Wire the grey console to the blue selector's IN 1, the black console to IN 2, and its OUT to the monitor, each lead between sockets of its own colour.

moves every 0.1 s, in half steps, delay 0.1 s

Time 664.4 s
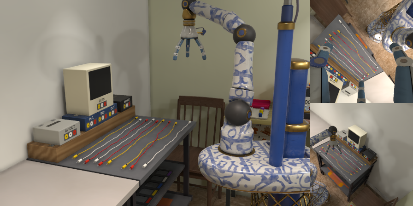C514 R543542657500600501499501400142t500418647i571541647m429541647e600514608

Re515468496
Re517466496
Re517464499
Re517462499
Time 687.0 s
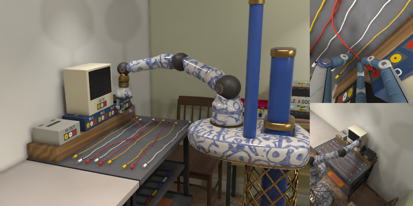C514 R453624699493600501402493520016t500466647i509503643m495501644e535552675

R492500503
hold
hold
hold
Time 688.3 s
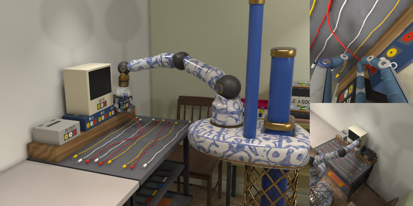C514 R452622699489599503404488526016t500466647i509502643m495500643e537550676

hold
hold
R498496501501504504500
R496494501503508508500
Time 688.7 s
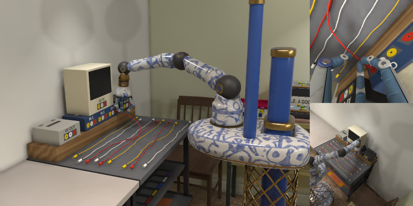C514 R452622699488599504405487527016t500466647i509501643m495499643e538550677

R494494502505508514500
R493498505506506515500
R493498505505504518500
R492498503505502518500
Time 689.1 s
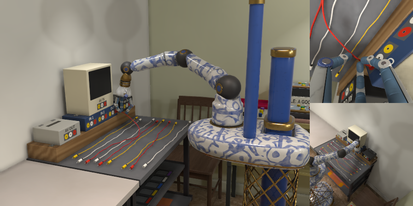C514 R451621700477597508408476531016t500466647i510501643m495499643e543546679

hold
hold
hold
R498500501
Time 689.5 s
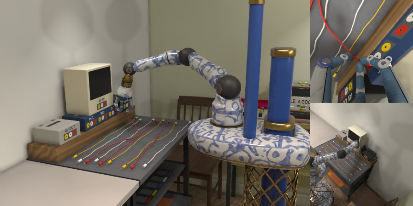C514 R450621700473596510409471531017t500466647i510501643m495499643e545545680

hold
hold
R495502503503502508500
R492504506505500514500
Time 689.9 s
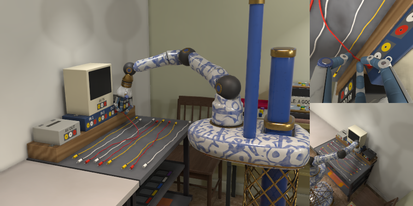C514 R450621700471595510410469531017t500465647i510500643m495498643e546545680

R493502505504500512500
hold
R498500501501500497500
R503500498499500491500
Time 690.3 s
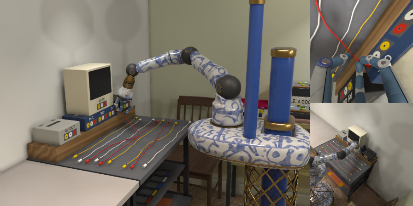C514 R450621700468594512411466531017t500465647i510499643m495497642e548544681

R506498498495500486500
R508498497494500480500
R505498497495500486500
hold
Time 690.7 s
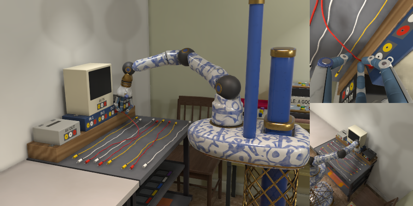C514 R451621700478597508408477532017t500466647i510504644m495502644e543546679

hold
hold
hold
Ri502501500m494503502
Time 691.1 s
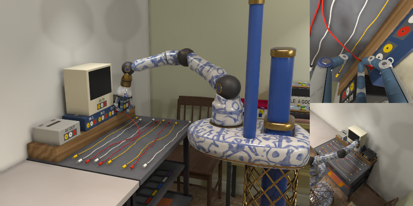C514 R451621700478597508408477532017t500466647i510504644m495502644e543546679

Ri504502500m492505502
Ri505503500m492504501
R500500500i502501501m495503501
Ri499500502m500501501
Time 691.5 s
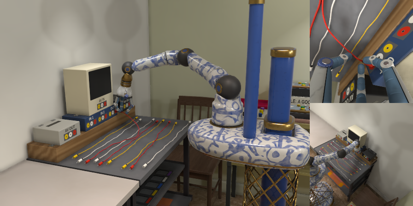C514 R451621700478597508408477532025t500466647i513507644m488506645e544546679

Ri497499502m502500501
hold
hold
hold
R514480495i498500501
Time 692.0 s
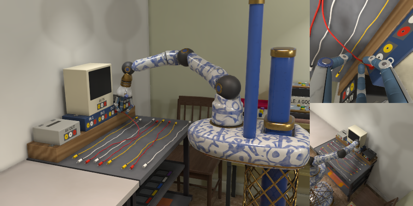C514 R451621700478597508408477532023t500466647i511506646m489506646e544546679

R528460491501500502500i497500501
R544444494503502508500i499500500
R557436502503506515500
R571438514504506517500
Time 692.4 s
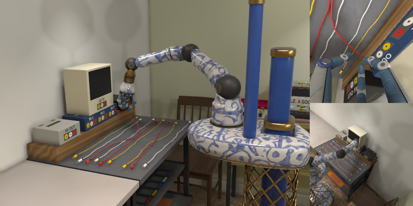C514 R458612698474596510410472533022t500466647i509506647m490506646e557535680

R576446523504506517500i501500500
R575466531502504511500
R568488536499504503500
R550512534
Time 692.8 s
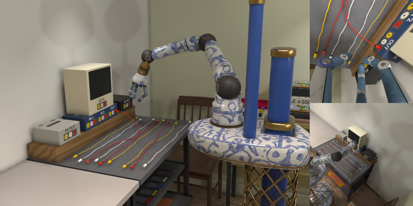C514 R474602704465593515414462535022t500466647i510506647m490506646e576527680

R531530524500502500500
R516536516
R507532510
R503518505
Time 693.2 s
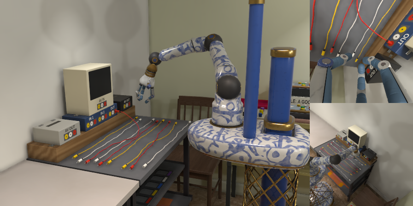C514 R480608709465593515415462536022t500466647i510506647m490506646e579529682

hold
hold
hold
B500499500
B501492500
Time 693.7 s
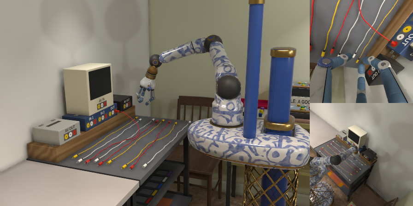C514 R481610710465593515415462536022t500466647i510506647m490506646e579529682

B502480500
B503468500
B504462500
B504463500
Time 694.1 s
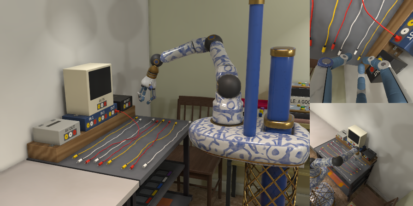C514 R484610719465593515415462536022t500466647i510506647m490506646e583529694

B503471500
B502483500
hold
hold
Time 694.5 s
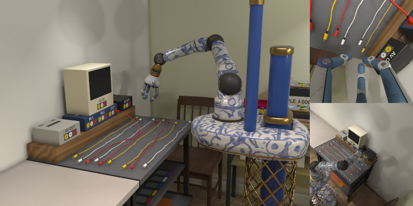C514 R487610730465593515415462536022t500466647i510506647m490506646e585529702

hold
hold
hold
hold
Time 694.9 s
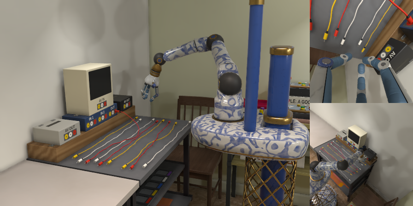C514 R487610730465593515415462536022t500466647i510506647m490506646e585529702

Rt500510500i505503500m495503500
Rt500509502
Rt500519495
Rt500525487
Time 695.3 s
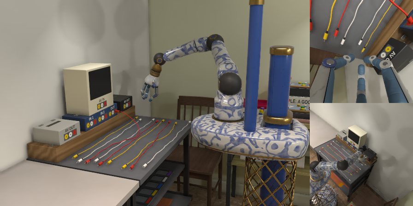C514 R487610730465593515415462536021t500476647i514508647m485508646e585529702

Rt500524487
Rt500521485
Rt500517487
Rt500515488
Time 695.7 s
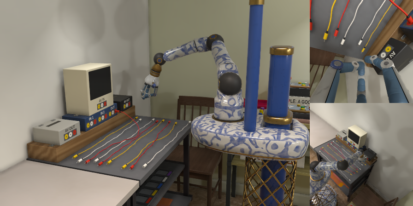C514 R487610730465593515415462536010t500505629i515509647m485509646e585529702

Rt500513490
Rt500511490
Rt500511486
Rt500510486
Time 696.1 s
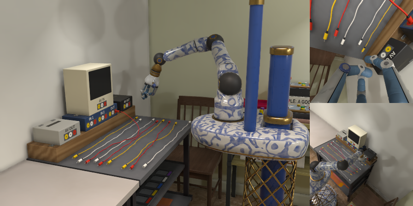C514 R487610730465593515415462536021t500521616i515509647m485509646e585529702

R498504501t500506490
R492522503t500503494
R483544504t500501496
R476562507t500500496
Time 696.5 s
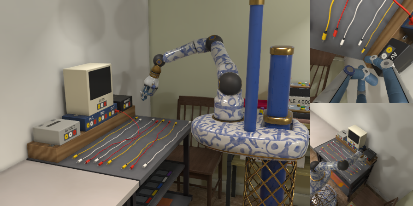C514 R485615730465593515415462536025t500527605i515509647m485509646e583532703

R472568509t500500496
R474562508t500500496
R480554506t500500497
R485544503
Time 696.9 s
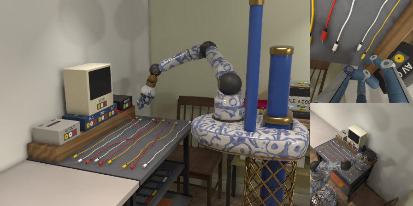C514 R479629732465593514415462536025t500527600i515509647m485509646e575541706

R488532504
R494516502t500500501
R498504501t500501501
Rt500501502
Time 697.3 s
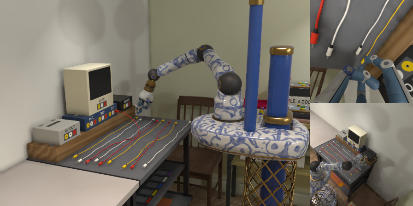C514 R478633733465593515415462536025t500528600i515509647m485509646e573544707

Rt500501502
hold
Rt500500501
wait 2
R493512497
R485528496
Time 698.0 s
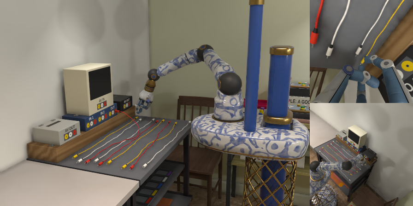C514 R477634732465593515415462536026t500528602i515509647m485509646e572544707

R484536494
R487536495
R493532497
R499526498
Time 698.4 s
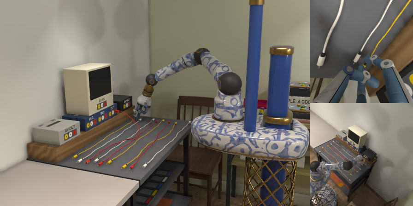C514 R474642732465593515415462536026t500528602i515509647m485509646e568549708

R508516494500496500500
R516504491500488500500
R518498495500478500500
R517498493500470500500
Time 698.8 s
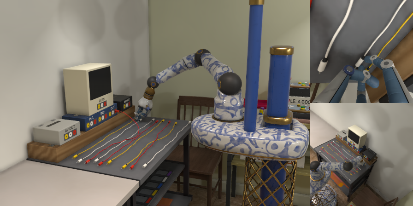C514 R477644730464593512412462528026t500528602i515509647m485509646e572550709

R515500494500468500500
R514500495499468498500
R512500496497472499500e518510505
R511500498498478501500i501499500e508498502
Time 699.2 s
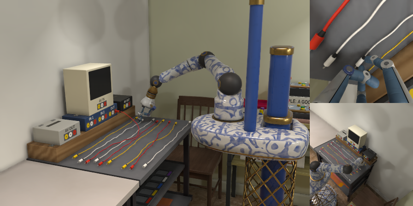C514 R480644729463593503408463507026t500528602i515509647m485509646e577554711

R508500497500488500500i501498500
Ri502498500
Ri501498500
Ri501498500
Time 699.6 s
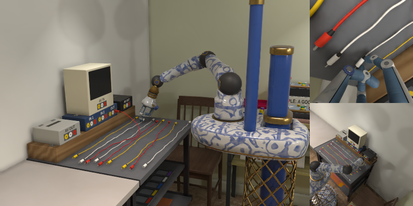C514 R481644729463593501407463502026t500528602i515508646m485509646e577553711

hold
R500494500
R500472500i500499500
R500456500500504500500i499500500
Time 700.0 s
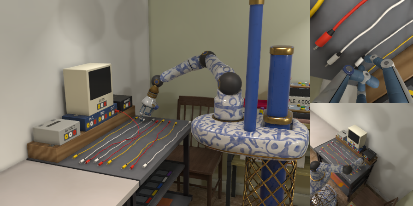C514 R481641729463593501407463502026t500528602i516507647m485509646e578552710

R499464498499516496500i499501500
R499482498499526491500
R498490497500532490500i500501500
R499490498500534490500
